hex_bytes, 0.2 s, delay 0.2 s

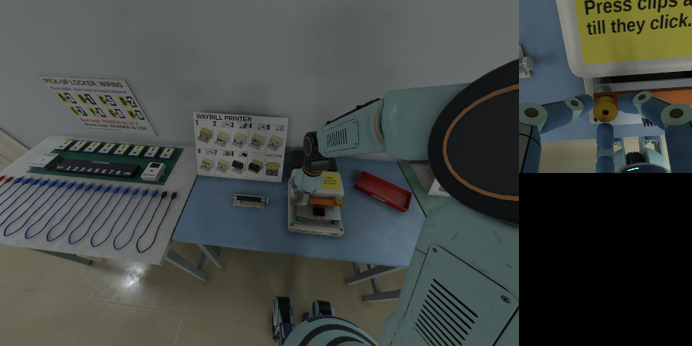R 160 556 340, 0 100 0, 76 0 -65, 28, tips 0 -22 146, 19 11 146, -19 11 146. Base. Camera 692, 0 78 63, 100 0 0

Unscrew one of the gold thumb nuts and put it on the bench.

8007FF8098027FF88DCD4800800800800800800800800800800800800
